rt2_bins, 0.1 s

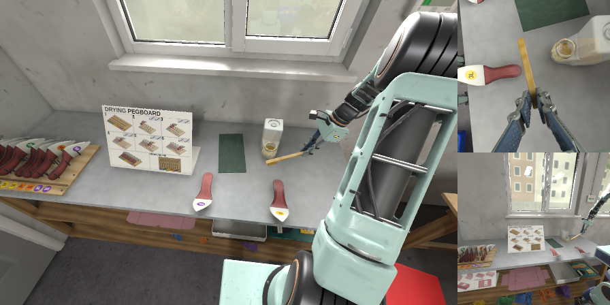R 540 -123 184, 6 28 -96, 99 10 9, 13. Base. Head 6 49. Camera -2 143 762, 66 7 -75, 10 -99 0

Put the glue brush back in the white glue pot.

0 139 136 139 118 129 130 237 128 128 128 128 128
